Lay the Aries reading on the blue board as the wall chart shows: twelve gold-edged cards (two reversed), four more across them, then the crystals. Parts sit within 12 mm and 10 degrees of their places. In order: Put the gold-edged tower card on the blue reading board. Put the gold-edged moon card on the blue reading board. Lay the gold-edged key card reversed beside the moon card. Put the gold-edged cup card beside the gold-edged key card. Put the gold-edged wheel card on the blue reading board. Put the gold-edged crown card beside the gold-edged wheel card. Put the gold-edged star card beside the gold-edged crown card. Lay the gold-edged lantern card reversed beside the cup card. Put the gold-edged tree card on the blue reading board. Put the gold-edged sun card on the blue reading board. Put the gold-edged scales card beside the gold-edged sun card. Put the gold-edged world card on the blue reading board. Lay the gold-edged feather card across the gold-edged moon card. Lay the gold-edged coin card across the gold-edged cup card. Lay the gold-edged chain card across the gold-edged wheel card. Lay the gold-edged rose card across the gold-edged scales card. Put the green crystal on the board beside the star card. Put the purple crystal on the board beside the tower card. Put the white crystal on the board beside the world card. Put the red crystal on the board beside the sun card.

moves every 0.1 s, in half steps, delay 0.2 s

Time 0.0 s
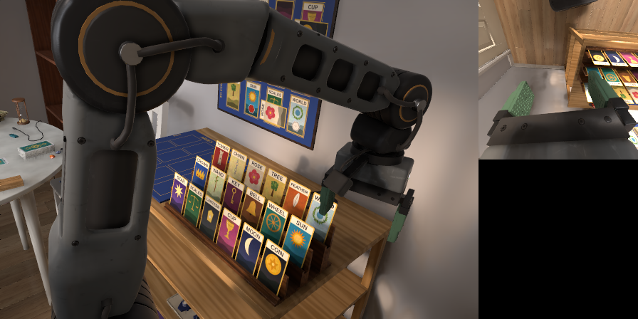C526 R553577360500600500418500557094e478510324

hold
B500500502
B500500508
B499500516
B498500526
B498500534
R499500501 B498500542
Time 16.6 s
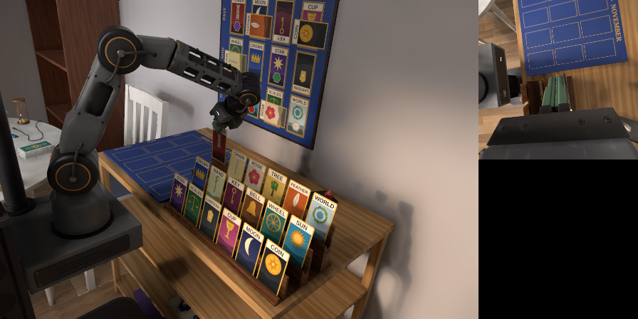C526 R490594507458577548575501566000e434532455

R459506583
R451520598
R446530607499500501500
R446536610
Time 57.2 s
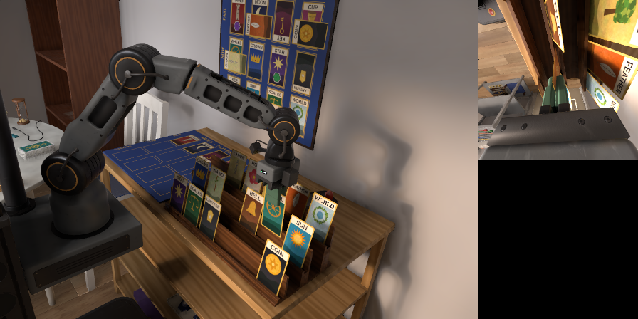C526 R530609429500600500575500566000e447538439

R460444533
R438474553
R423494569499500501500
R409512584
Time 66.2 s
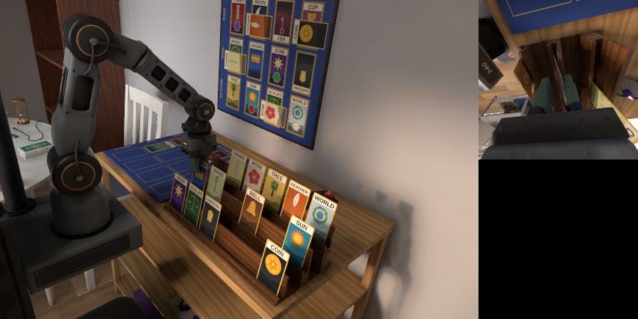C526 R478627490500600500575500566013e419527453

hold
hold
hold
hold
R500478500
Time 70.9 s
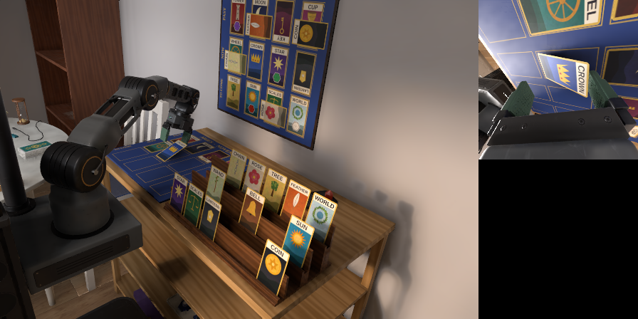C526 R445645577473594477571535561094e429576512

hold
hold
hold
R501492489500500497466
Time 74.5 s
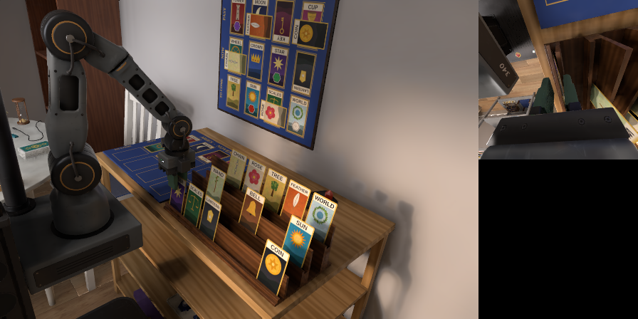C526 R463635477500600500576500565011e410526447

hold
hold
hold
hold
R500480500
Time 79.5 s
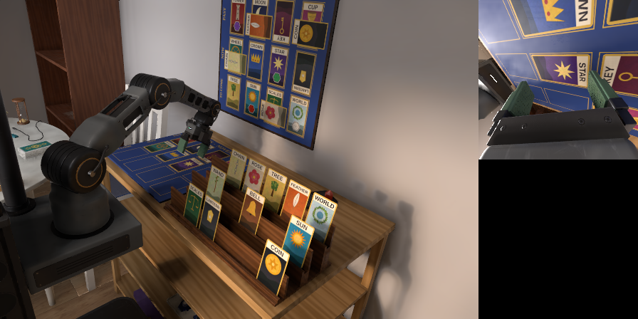C526 R464647559468590472569543559094e440570505

hold
R504486486501500499466
R507470469504500499500
R513452445506500500500
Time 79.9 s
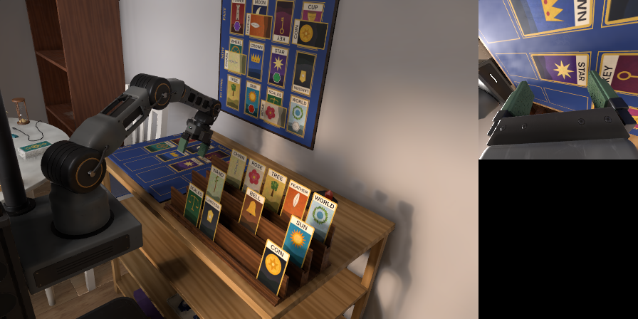C526 R464646558468591472569542559094e439569504

R517446426507502499500
R521438406510502499500
R524434395511502498500
R525432389514502498500
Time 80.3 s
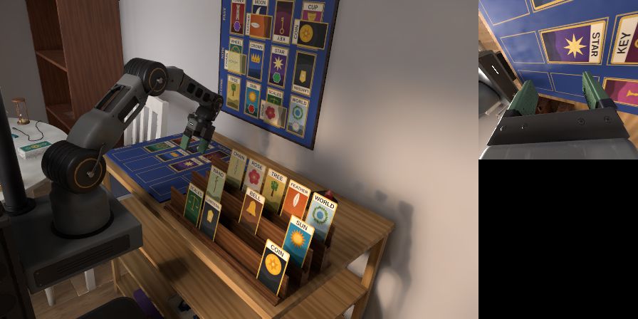C526 R467635544468592478570538561068e438553492

R526434388516502497500
R526438385519502497500
R528442384519502497500
R526454380519502497500
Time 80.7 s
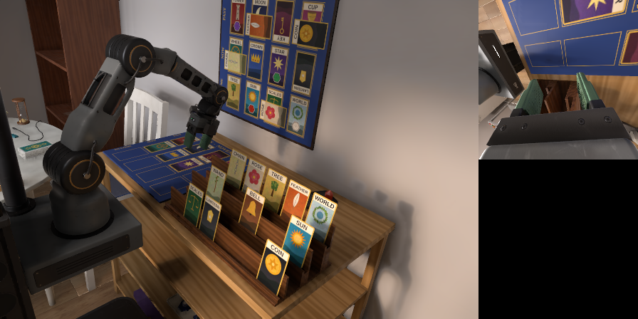C526 R473622521470595490571529564060e433537472

R528466378520502495500
R530476374520502495500
R531482373520504495500
R531490373520504495500
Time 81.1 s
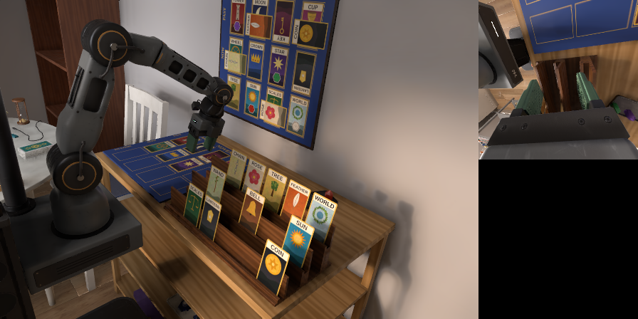C526 R478614496473596505573517566060e425529455

R531496373519502497500
R529504377516502497500
R527514387513502496500
R524524404510500496500
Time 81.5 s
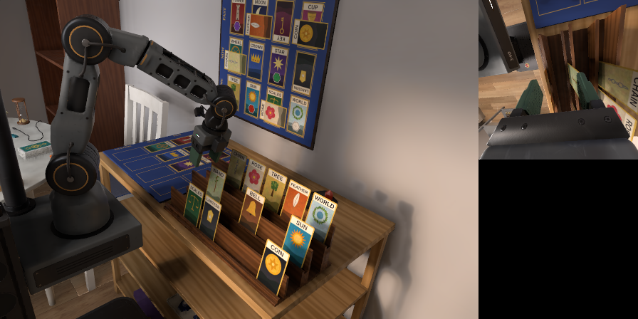C526 R484613470476595519575506566060e421527447

R520532420507500499500
R516534443504500499500
R510530464
R505518482500500500500
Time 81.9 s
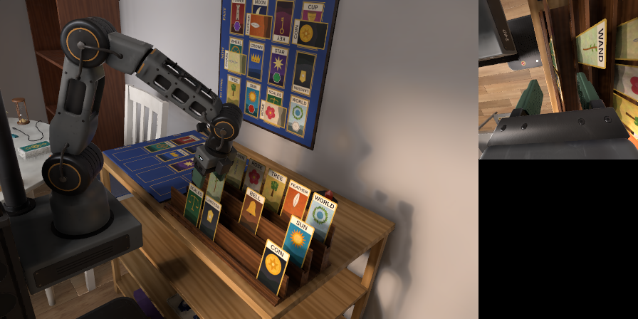C526 R488618453477594525576500565060e426529443

R502508493
hold
hold
R500524500500500500460
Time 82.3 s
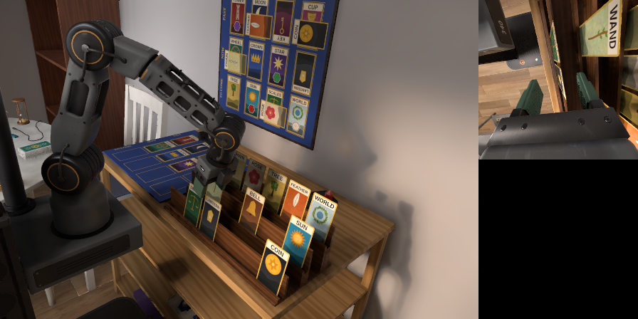C526 R489621450477594526576500565060e428529442

R500550500500500500460
R499560499500500500460
R496550496
R492532491500500500460
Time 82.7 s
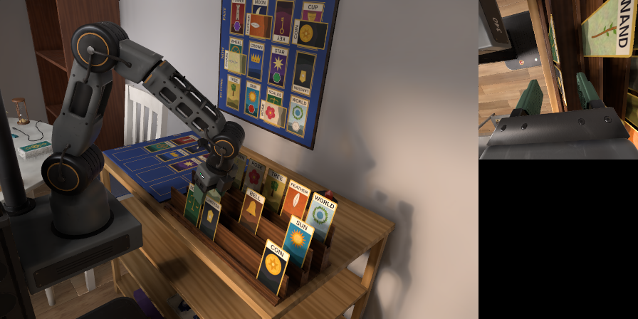C526 R489629450477594525575500566056e432531442

R492516491500500500460
R492506494500500500461
R495502497
hold
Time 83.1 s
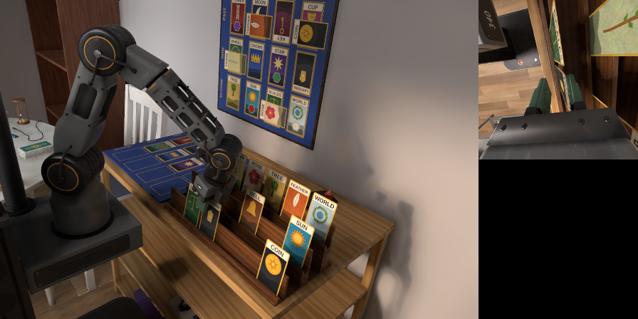C526 R487634449477594526575500566020e434531441

hold
hold
hold
hold
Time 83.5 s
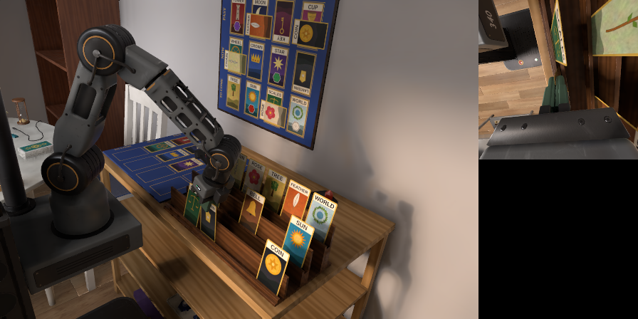C526 R487634449477594526575500566000e434531441

hold
R500478500
R500454500
R500426500
R500408500
R500394503500498500500
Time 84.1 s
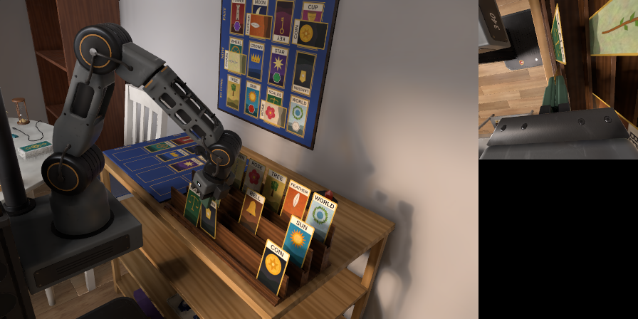C526 R487627449477594526575500566000e428529442

R497390508500496500500
R496404522499486501500
R495422539497476503500
R494444556496460504500
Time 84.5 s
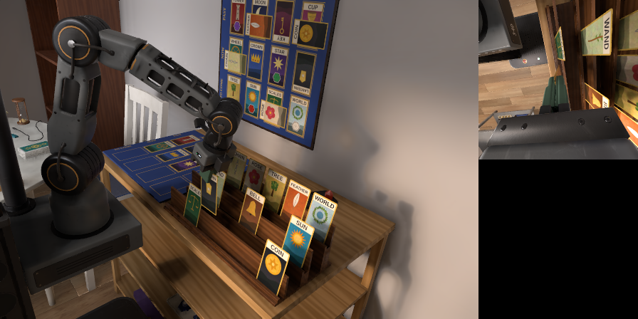C526 R486606450477594525574500567000e418527443

R493458568496446504500
R493470570494436505500
R493476568494432505500
R494484562493432504500
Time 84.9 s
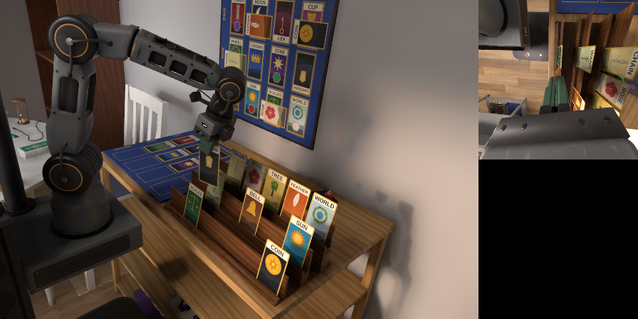C526 R485594462469594513549504587000e419527446

R497490559493432501500
R497496556493432501500
R497498554493432501500
R499502552493432498500
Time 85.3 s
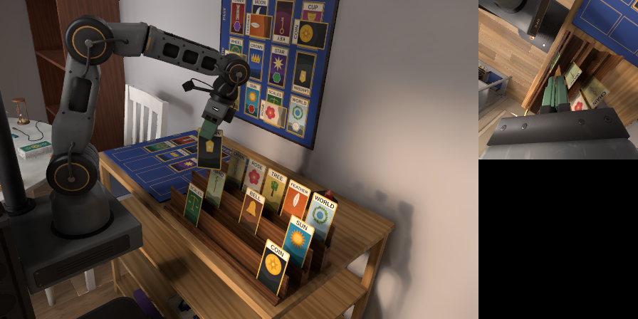C526 R484591475466594491502510599000e423528451

R500502554493430498500
R501502552495430497500
R503504551493432495500
R502506550495432494500
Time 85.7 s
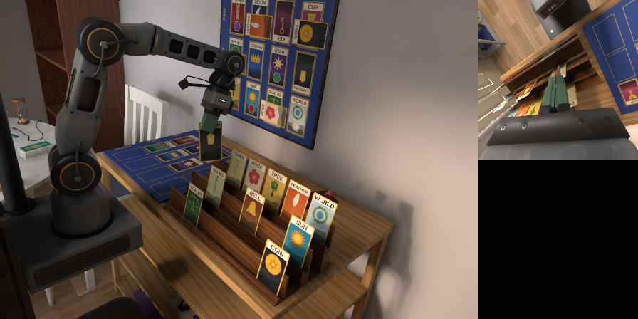C526 R484591486476593471454516587000e425529457

R501508552495432494500
R501510555496432493500
R503510557496432493500
R504510558496432493500
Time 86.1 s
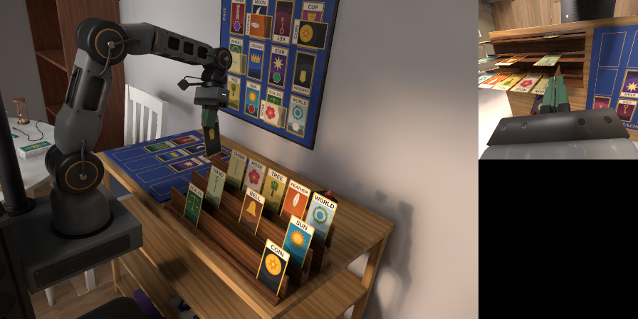C526 R484593497498592460419521554000e423530461

R504512561499432493500
R504516564500432492500
R502520565500432492500
R501532567500436492500
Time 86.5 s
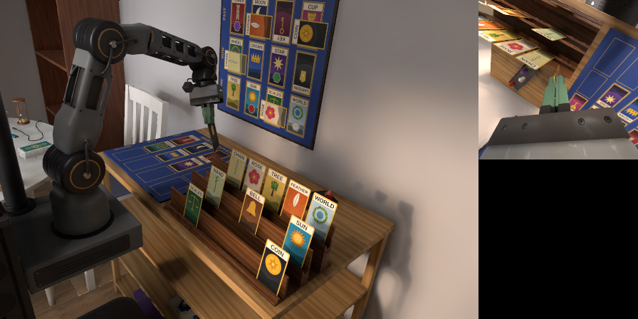C526 R485595509522590463404527508000e421530464

R501548567502440493500
R501574567503444495500
R499596565503448495500
R498606561504458496500
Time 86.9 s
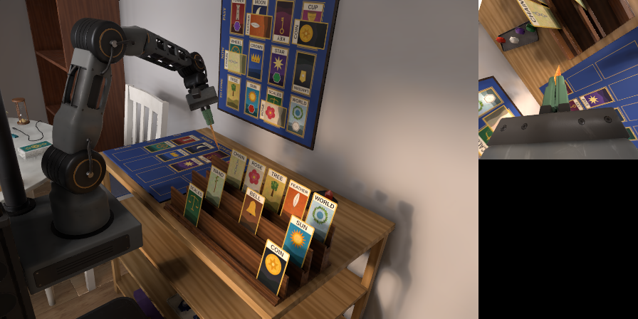C526 R485603523540589478412532466000e420531468

R497602554504466496500
R498590540503478497500
R499576525501486499500
R501558513
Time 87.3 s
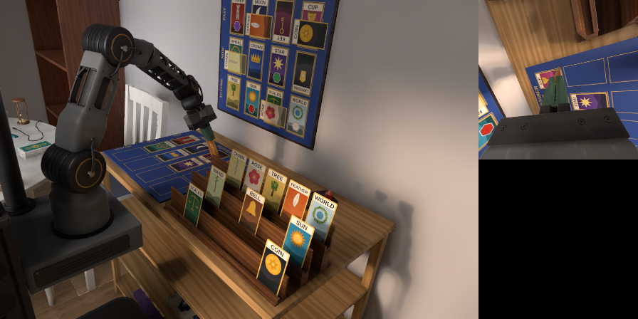C526 R485624535548588493427535442000e424536478

R500540506503496500500
R500520503
R500506500500500500500
hold
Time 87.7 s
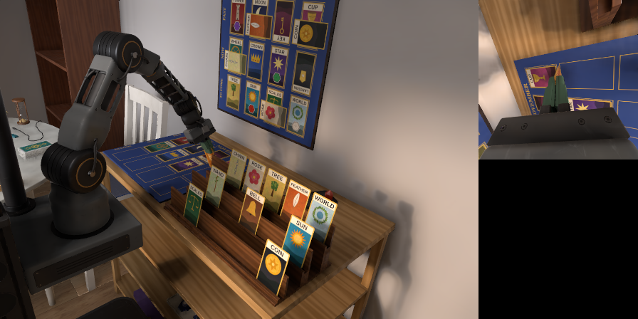C526 R484635538548588496430536439000e426539482

hold
R499502499503500497540
R496502496504500496540
R493502495505500493540
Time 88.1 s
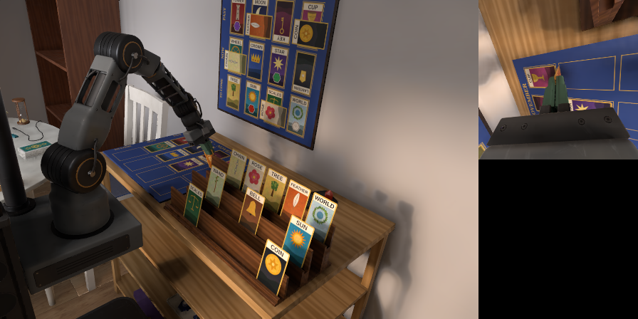C526 R484635538548588496430536439000e426539482

R493502495506500492540
R492502494506500495540
R492502491501500499540
R489504488500500500540
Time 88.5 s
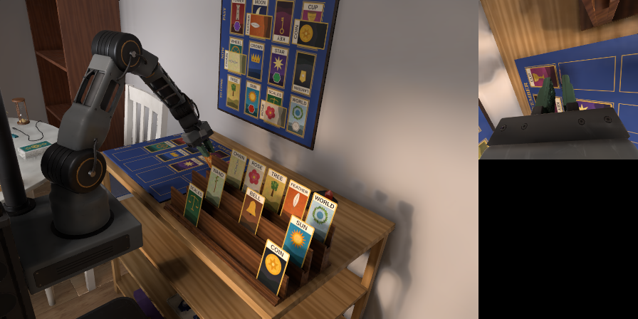C526 R483636537552585500431542440024e425538481

R485508486500500500540
R482514486500500500540
R482518486500500500538
R484522485
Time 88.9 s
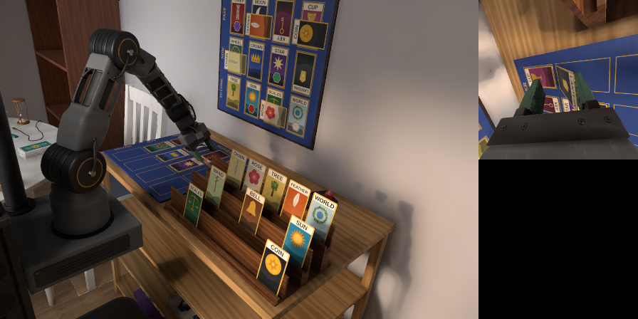C526 R480637535552585500432542441060e424537480

R485526486
R487532488
R488532489
R489518491
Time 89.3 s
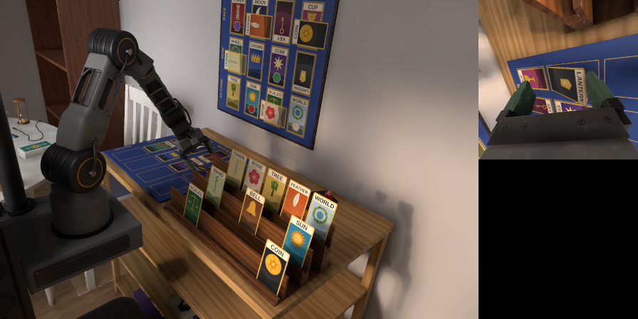C526 R477642532552585500432542441094e423538481

R491504492
hold
hold
hold
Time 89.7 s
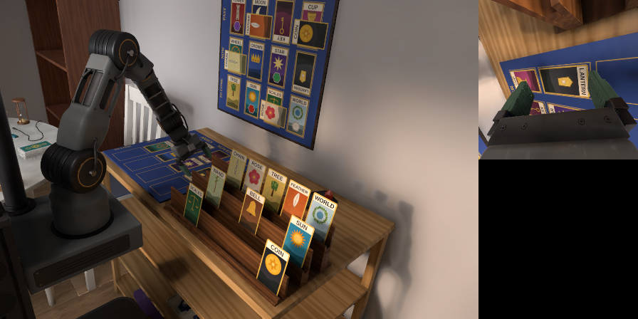C526 R475645530552585500432542441094e423538481

R505480493499500501466
R514458485
R523434474500500503500
R530420465500500506500
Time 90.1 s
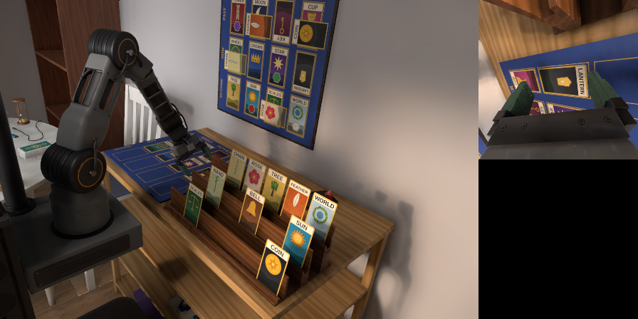C526 R475643529552585500431542440094e422536478

R540406451501500507500
R549404440501498510500
R561418427501498516500
R571438418499496520500
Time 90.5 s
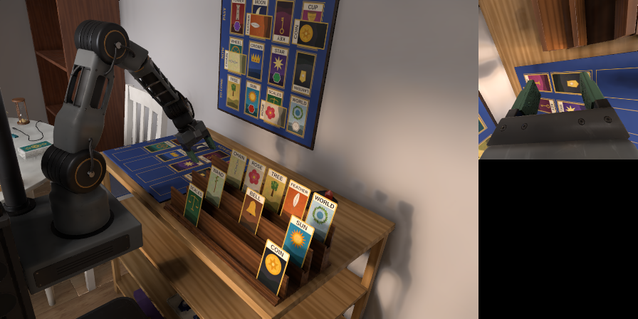C526 R483625521549587500430539440060e419530463

R577456409499496523500
R579462405497496524500
R579468402497496527500
R581474401497496527500
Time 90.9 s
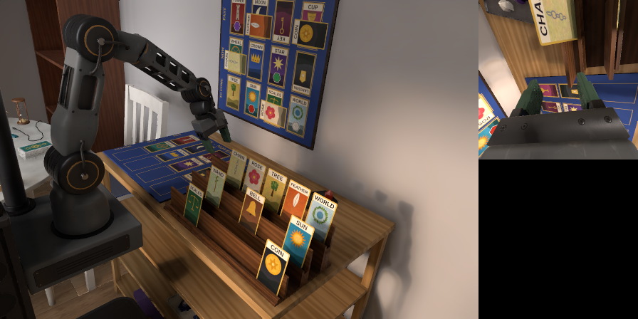C526 R497613504535594501426529439060e421528455

R583476401499494525500
R582478403499494525500
R580478404497496524500
R576482408496498520500
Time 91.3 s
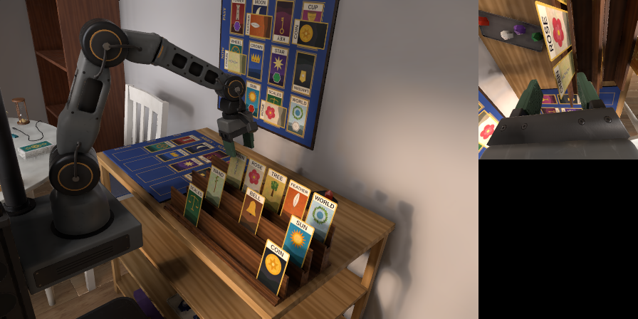C526 R514607483517599501424514436060e432531453

R565488420498498515500
R555494435499498511500
R542504451498498507500
R530510465
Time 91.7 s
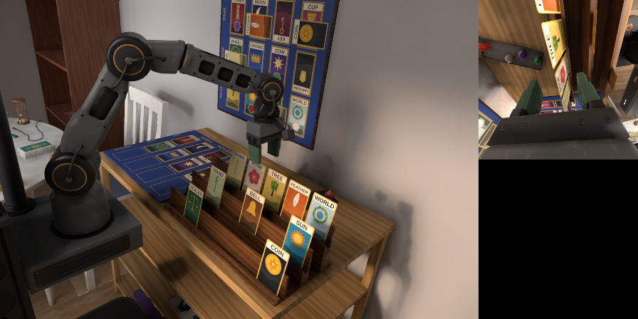C526 R529604465503600501424502435060e447538450

R515510481499500501500
hold
hold
hold
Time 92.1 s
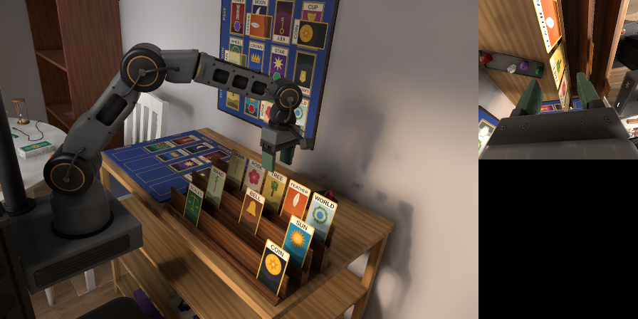C526 R534605459500600500424500434060e451541449

hold
R501526501500500500460
R500550500500500500460
R499560499500500500460
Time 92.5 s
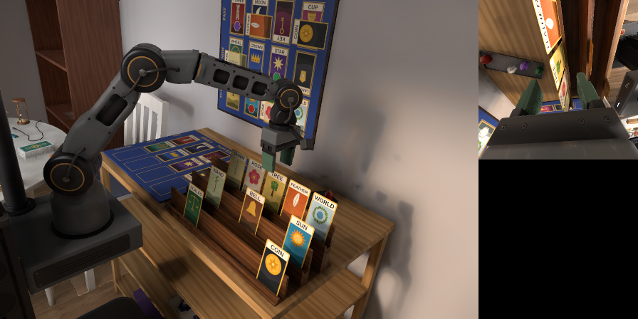C526 R534605459500600500424500434060e451541449

R495548497
R492532494500500500460
R489518491500500500460
R492506491500500500463
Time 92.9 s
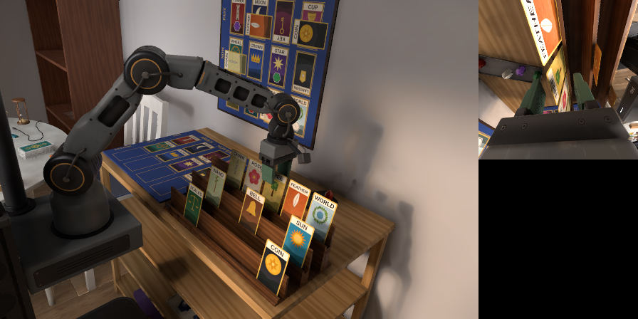C526 R534617458500600500424500434041e452542449

hold
R499500499
hold
hold
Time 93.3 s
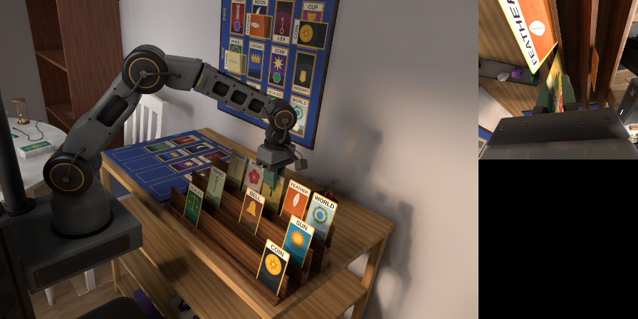C526 R532618457500600500425500434005e452542449

hold
hold
hold
R500478500
R500452500
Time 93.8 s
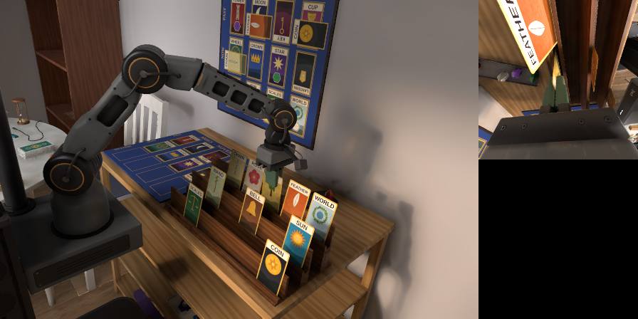C526 R532618457500600500425500434000e452542449

R500420500
R499404501
R497396503
R491400508
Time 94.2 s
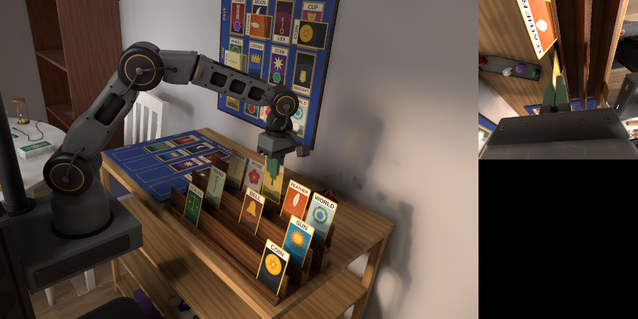C526 R532603457500600500424500434000e449539449

R479420519
R461444532499500501500
R439474549497500503500
R423496564497500505500
